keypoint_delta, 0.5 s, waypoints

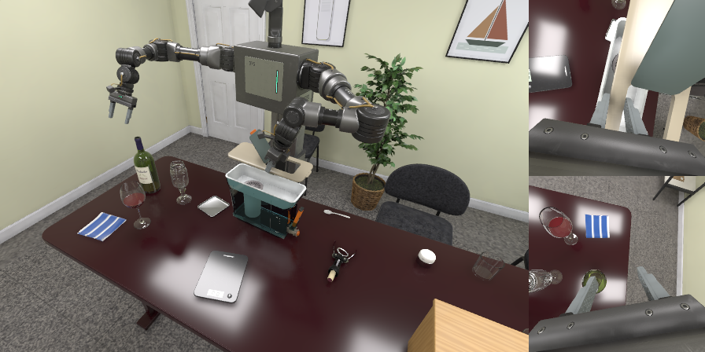R -692 531 1225, -33 89 -31, -94 -29 17, 70. L 33 606 925, -28 93 23, 51 -6 86, 26. Base. Camera 1722, 1 57 82, 100 -2 0

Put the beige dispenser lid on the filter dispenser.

R500500499 L495549501486502479513499524 B500500500
